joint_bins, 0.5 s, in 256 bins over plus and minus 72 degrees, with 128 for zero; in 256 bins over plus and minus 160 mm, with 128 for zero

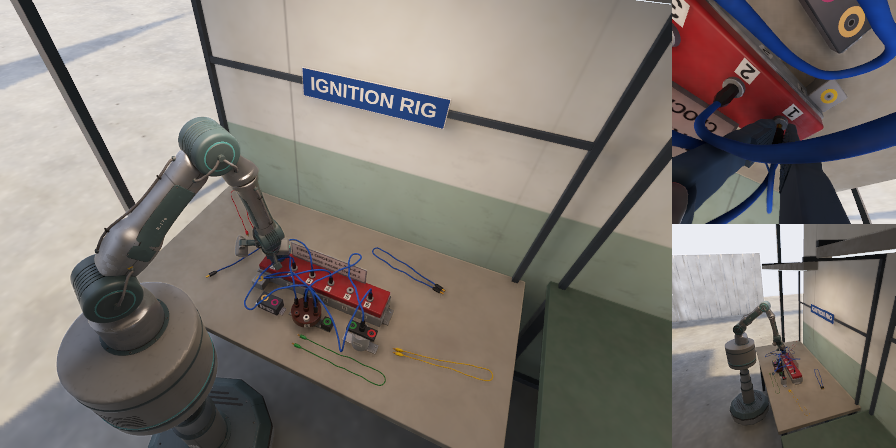R joints 46 46 123 92 20 -145, 420 -285 118, 37 10 -92, -16 99 4, 12. Torso joints 330. Base. Camera -422 -559 1179, 70 4 -71, 7 -100 2

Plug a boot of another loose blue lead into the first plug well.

128 129 127 129 128 127 0 128 128 128 128
